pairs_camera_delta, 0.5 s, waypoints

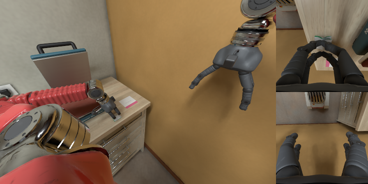R 268 1 333, 0 82 58, -67 -43 60, 126, tips 18 -74 147, 18 74 147, -18 74 147, -18 -74 147. L -143 143 624, 24 66 71, -64 -44 63, 0, tips 19 2 147, 18 -6 148, -18 -5 147, -18 4 147. Camera 1420, 0 -82 -58

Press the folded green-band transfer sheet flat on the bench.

R: position x=+0 y=+0 z=+0 | L: position x=+0 y=-15 z=-11 grip=+1 thumb thumb_x=+0 thumb_y=-35 thumb_z=-26 index index_x=+0 index_y=+50 index_z=-44 middle middle_x=+0 middle_y=+45 middle_z=-39 ring ring_x=+0 ring_y=-45 ring_z=-40
